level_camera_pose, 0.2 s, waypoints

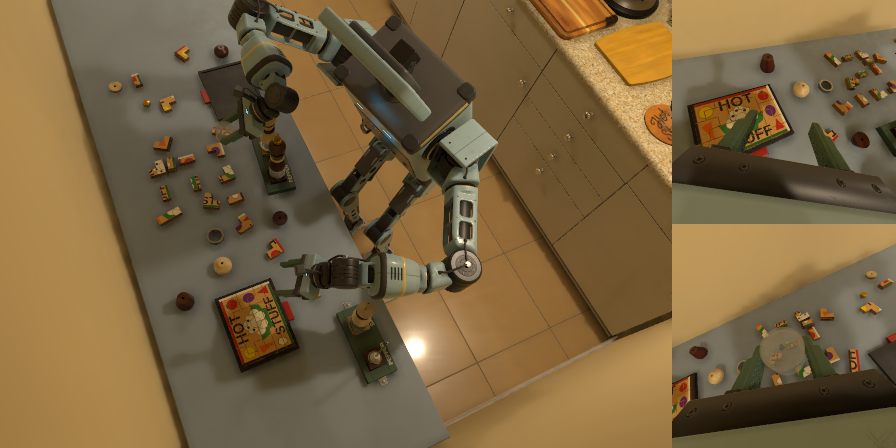R -188 1236 875, -76 64 -12, -16 0 99, 51. L -9 1339 480, -75 65 14, 18 0 98, 73. Base. Camera 1514, 9 90 44, 99 -10 0
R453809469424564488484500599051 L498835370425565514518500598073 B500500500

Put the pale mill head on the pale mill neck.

R453809469424564488484500599046 L486842377425565512515500599073
